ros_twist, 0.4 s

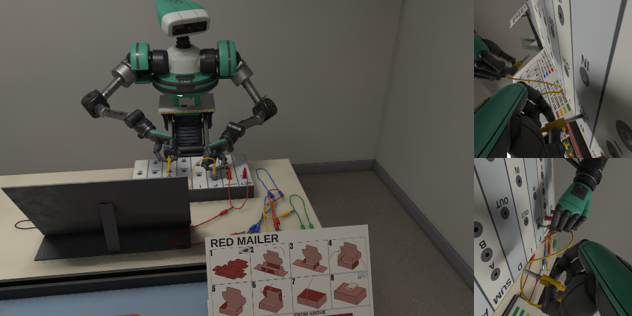R 616 -72 153, 74 14 -66, -18 98 1, 2, tips 18 34 107, 18 56 109, 6 45 63, -10 43 56, -22 42 51. L 615 96 105, 90 -1 -44, -1 100 -3, 2, tips 18 -33 107, 18 -56 108, 7 -45 63, -10 -43 56, -22 -42 51. Base. Camera 2016 20 924, -87 10 -48, 12 99 0

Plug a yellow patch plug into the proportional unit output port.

right_twist: {linear: {x: 0.000, y: 0.000, z: 0.000}, angular: {x: 0.00, y: 0.00, z: 0.00}}
right_gripper: {position: 0.000}
right_thumb: {thumb_x: 0.000, thumb_y: 0.000, thumb_z: 0.000}
right_index: {index_x: 0.000, index_y: 0.000, index_z: 0.000}
right_middle: {middle_x: 0.000, middle_y: 0.000, middle_z: 0.000}
right_ring: {ring_x: 0.000, ring_y: 0.000, ring_z: 0.000}
right_little: {little_x: 0.000, little_y: 0.000, little_z: 0.000}
left_twist: {linear: {x: 0.000, y: -0.001, z: -0.008}, angular: {x: 0.00, y: 0.00, z: 0.00}}
left_gripper: {position: 0.000}
left_thumb: {thumb_x: 0.000, thumb_y: 0.000, thumb_z: 0.000}
left_index: {index_x: 0.000, index_y: 0.000, index_z: 0.000}
left_middle: {middle_x: 0.000, middle_y: 0.000, middle_z: 0.000}
left_ring: {ring_x: 0.000, ring_y: 0.000, ring_z: 0.000}
left_little: {little_x: 0.000, little_y: 0.000, little_z: 0.000}
cmd_vel: {linear: {x: 0.000, y: 0.000}, angular: {z: 0.000}}
